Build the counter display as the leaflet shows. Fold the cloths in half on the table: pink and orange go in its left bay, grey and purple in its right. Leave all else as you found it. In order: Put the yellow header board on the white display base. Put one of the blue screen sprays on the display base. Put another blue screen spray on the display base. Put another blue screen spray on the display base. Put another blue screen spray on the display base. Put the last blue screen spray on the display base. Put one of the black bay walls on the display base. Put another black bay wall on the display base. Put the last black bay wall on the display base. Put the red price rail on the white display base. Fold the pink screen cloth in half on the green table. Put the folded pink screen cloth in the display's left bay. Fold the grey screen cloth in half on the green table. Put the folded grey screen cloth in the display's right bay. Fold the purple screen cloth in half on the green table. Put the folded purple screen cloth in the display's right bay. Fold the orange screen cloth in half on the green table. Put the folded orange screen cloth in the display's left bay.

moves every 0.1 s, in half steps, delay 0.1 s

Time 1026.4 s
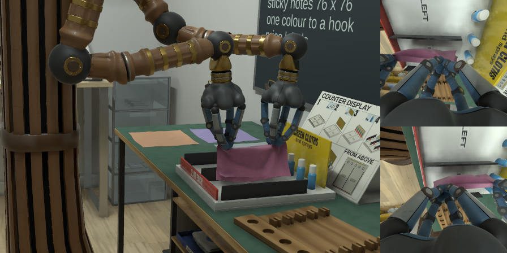C513 R530599623512599504590491456000t500491681i511500682m501510683r488505680e425540584 L569599637488599496542509590000t500507680i513501683m503493678r489493680e484520684

R483516535508500503500t500524485i466500477m499464477r530495480 L485514533508500501500
R483510535508500503500t500526483i463500474m499461474r532495477 L483512535508500503500
R481510535508500503500 L483512537508500503500
R483514535510498503500t500524485i467500477m499465477r529495480 L483512537508500503500
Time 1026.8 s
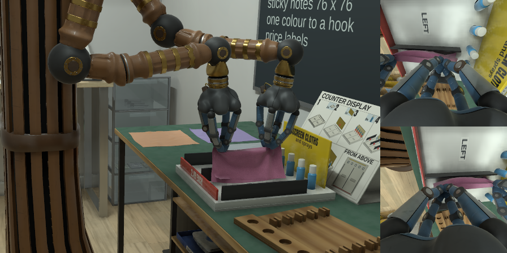C513 R527603631509599509590496456000t500491681i511500682m501509683r489505680e425540584 L566603645487599501542505590000t500507680i513502683m503493678r489493680e481523687

R483516535510500503500t500521487i470500481m499469481r525495484 L483514535508500503500
R483516535508500503500t500523485i467500478m499466478r528495481 L485516535508500503500
R483516535508500503500t500525484i465500476m499463476r531495479 L485516535510500503500
R483516535508500503500t500523485i467500478m499466478r528495481 L483518535510500503500
